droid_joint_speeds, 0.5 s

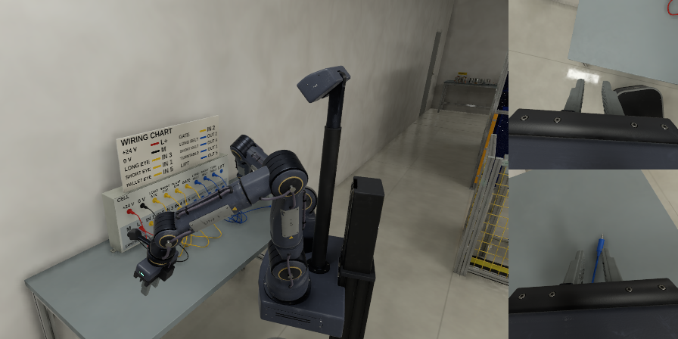R joints -3 56 -66 96 -12 35 100, 315 -592 82, -39 -53 -75, -80 60 0, 26. L joints 19 1 -10 107 -2 47 -44, 407 409 255, 37 -8 -93, -21 -98 0, 26. Torso joints 531. Base. Camera -49 1029 890, 24 -90 -37, -96 -27 2

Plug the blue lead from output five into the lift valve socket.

[0.11, 0.16, 0.00, -0.07, 0.06, 0.05, 0.13, 0.77, 0.00, 0.00, 0.00, 0.00, 0.00, 0.00, 0.00, 0.76, 0.000, 0.000, 0.000, 0.000]
